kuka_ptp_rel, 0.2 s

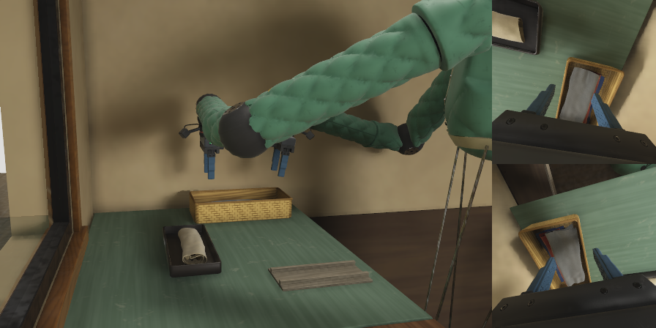R joints 30 40 -41 115 46 -99 10, 690 -215 166, 16 4 -99, -62 79 -6, 70. L joints 61 13 -69 75 58 -90 -86, 873 -74 167, 5 -5 -100, 62 -78 7, 69. Torso joints 824. Base. Camera 141 1219 467, 41 -89 -18, -91 -42 1

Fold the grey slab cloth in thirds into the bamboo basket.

R: PTP_REL {A1 -0.88, A2 0.08, A3 0.72, A4 2.56, A5 0.60, A6 0.16, A7 1.45}
R: GRIP(74.3)
L: PTP_REL {A1 0.28, A2 1.56, A3 -0.03, A4 3.13, A5 0.91, A6 -2.40, A7 1.41}
L: GRIP(73.3)
